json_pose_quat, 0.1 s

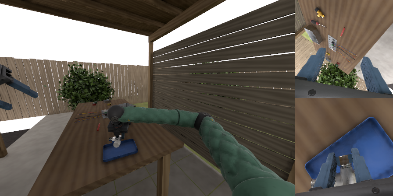R 738 -74 81, 38 -10 -92, -38 -92 -6, 27. L 574 235 388, 67 -30 -68, -6 89 -45, 62. Camera 148 -31 461, 91 -35 -21, -36 -93 0
{"right": {"position": [0.738, -0.074, 0.081], "rotation": [0.010, 0.960, -0.194, 0.201], "gripper": 0.027}, "left": {"position": [0.574, 0.235, 0.388], "rotation": [0.343, -0.109, 0.910, -0.207], "gripper": 0.062}}

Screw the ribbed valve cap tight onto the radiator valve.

{"right": {"position": [0.740, -0.078, 0.057], "rotation": [0.017, 0.957, -0.187, 0.221], "gripper": 0.000}, "left": {"rotation": [0.343, -0.109, 0.910, -0.206]}}
